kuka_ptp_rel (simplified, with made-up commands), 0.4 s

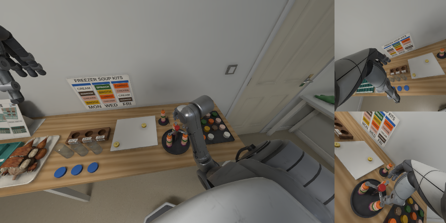R joints 9 9 3 144 8 -115 8, 460 -312 257, 0 0 -100, 100 -2 0, 59, tips 12 13 134, 26 88 136, 7 89 135, -11 44 71. L joints 112 67 -61 114 -87 97 -107, 473 119 636, 0 0 -100, -100 0 0, 104, tips 9 10 133, 25 -112 135, 6 -113 135, -11 -113 131. Torso joints 921. Base. Head -29 44. Camera 126 -40 763, 62 -35 -70, -49 -87 0

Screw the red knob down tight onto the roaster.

R: PTP_REL {A1 2.25, A2 9.41, A3 -3.36, A4 0.07, A5 7.42, A6 -0.61, A7 11.03}
L: PTP_REL {A1 0.05, A2 -0.14, A3 -0.04, A4 -0.10, A5 -0.03, A6 0.04, A7 0.02}
